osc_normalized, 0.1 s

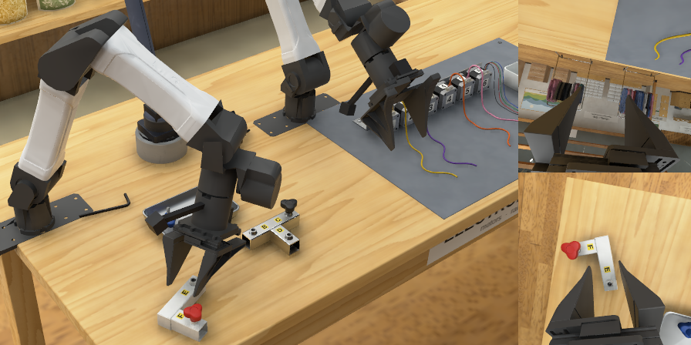R 385 -199 49, 16 -36 -92, -92 -40 -1, 46. L 358 299 108, 83 -4 -56, 4 100 -1, 75. Camera 1216 -700 986, -63 49 -60, 60 80 2

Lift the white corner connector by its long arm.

[0.007, -0.017, -0.052, 0.000, 0.000, 0.000, -0.23, 0.000, 0.000, 0.000, 0.000, 0.000, 0.000, -1.00]
